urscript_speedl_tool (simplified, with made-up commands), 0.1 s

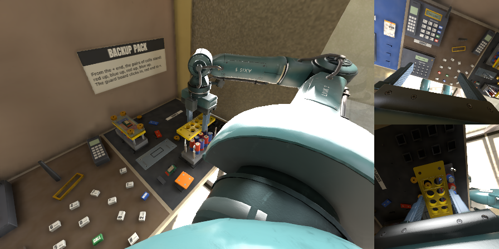R 36 328 408, 0 100 1, 73 1 -68, 59. L -412 156 96, 0 100 0, 60 0 80, 110. Base. Head -53 39. Camera 439, 0 63 77, 100 0 0

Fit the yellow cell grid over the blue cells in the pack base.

right: speedl(in_tool([-0.031, 0.067, 0.015, 0.00, 0.00, 0.00]), a=5)
right: rq_move(142)
left: speedl(in_tool([0.000, 0.000, 0.000, 0.00, 0.00, 0.00]), a=5)
left: rq_move(0)
set_base([0.000, 0.000, 0.00])
set_head([0.00, 0.00])
